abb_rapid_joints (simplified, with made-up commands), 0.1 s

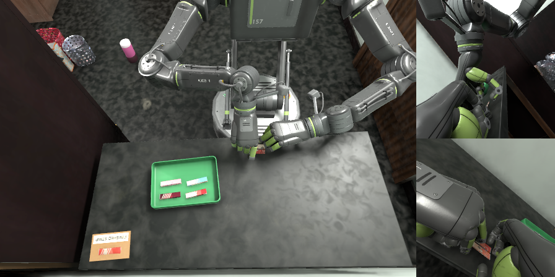R joints 74 30 -72 108 47 -90 67, 507 -68 787, -4 1 -100, 100 6 -4, 23, tips 16 20 106, 17 73 108, 6 43 74, -10 40 66, -21 39 59. L joints 59 37 -67 96 113 -31 -49, 494 -26 790, 14 -58 -80, -19 78 -60, 0, tips 21 -44 80, 17 -49 125, 6 -43 74, -10 -40 67, -22 -39 60. Torso joints 237. Base. Camera 843 -110 1512, -44 -11 -89, -7 99 -9
T_ROB_R: MoveAbsJ [74.2,30.1,-72.3,108.0,47.4,-90.0,67.3], v10, fine, tool0;
T_ROB_R: g_MoveTo 22.9;
T_ROB_R: Set_thumb [16.5,20.4,106.5];
T_ROB_R: Set_index [16.6,73.2,107.6];
T_ROB_R: Set_middle [6.2,43.5,74.2];
T_ROB_R: Set_ring [-10.3,39.8,65.8];
T_ROB_R: Set_little [-21.3,38.9,59.3];
T_ROB_L: MoveAbsJ [59.2,36.9,-67.4,96.0,113.2,-31.5,-49.5], v10, fine, tool0;
T_ROB_L: g_MoveTo 0.0;
T_ROB_L: Set_thumb [21.2,-43.9,80.3];
T_ROB_L: Set_index [17.0,-49.0,124.9];
T_ROB_L: Set_middle [5.9,-43.4,74.1];
T_ROB_L: Set_ring [-9.9,-40.0,66.5];
T_ROB_L: Set_little [-22.4,-38.5,59.8];
Set_torso [237.4];
Set_base [0.0,0.0,0.0];

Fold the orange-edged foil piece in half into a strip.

T_ROB_R: MoveAbsJ [74.3,30.0,-72.2,107.8,47.7,-90.1,67.2], v10, fine, tool0;
T_ROB_R: Set_thumb [16.4,20.3,106.6];
T_ROB_R: Set_index [16.7,73.0,107.6];
T_ROB_R: Set_middle [6.2,43.5,74.3];
T_ROB_R: Set_ring [-10.4,39.9,66.0];
T_ROB_R: Set_little [-20.9,38.9,59.3];
T_ROB_L: MoveAbsJ [59.1,36.9,-67.4,96.0,113.2,-31.5,-49.5], v20, fine, tool0;
T_ROB_L: Set_thumb [21.0,-44.5,80.2];
T_ROB_L: Set_index [16.5,-49.1,124.9];
T_ROB_L: Set_middle [5.9,-43.5,74.1];
T_ROB_L: Set_ring [-9.9,-40.0,66.4];
T_ROB_L: Set_little [-22.4,-38.6,59.7];
